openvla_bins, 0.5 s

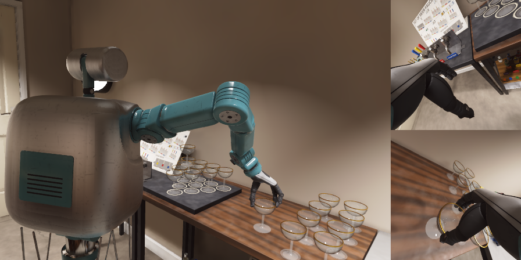R 256 274 1011, -4 99 16, 98 1 18, 74, tips 15 4 125, 21 93 126, 4 93 125. L -437 236 1302, -4 99 16, -22 15 -96, 88, tips 15 5 124, 21 -98 125, 4 -98 125. Base. Camera 555, 4 -99 -16

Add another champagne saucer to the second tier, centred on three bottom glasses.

124 74 206 130 122 127 157 128 128 128 128 128 128 128 128 128 128 128 128 128 128 128 234 128 128 128 128 128 128 128 128 128 128 128 128
